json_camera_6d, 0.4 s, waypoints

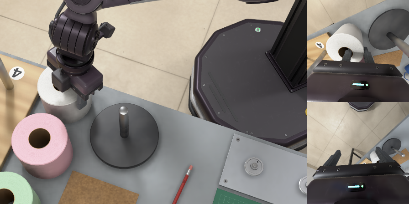R -59 -314 957, -4 41 91, 43 83 -36, 110. L -164 -12 1027, -14 51 85, 71 65 -27, 34. Camera 1020, 4 -41 -91
{"right": {"position": [-0.059, -0.314, 0.957], "rotation": [0.903, -0.377, 0.208, 0.429, 0.829, -0.359], "gripper": 0.110}, "left": {"position": [-0.164, -0.012, 1.027], "rotation": [0.688, -0.563, 0.457, 0.711, 0.649, -0.270], "gripper": 0.034}}

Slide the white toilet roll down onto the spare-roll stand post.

{"right": {"position": [-0.059, -0.314, 0.957], "rotation": [0.903, -0.376, 0.209, 0.429, 0.829, -0.359], "gripper": 0.110}, "left": {"position": [-0.164, -0.015, 1.018], "rotation": [0.688, -0.562, 0.458, 0.711, 0.649, -0.272], "gripper": 0.029}}
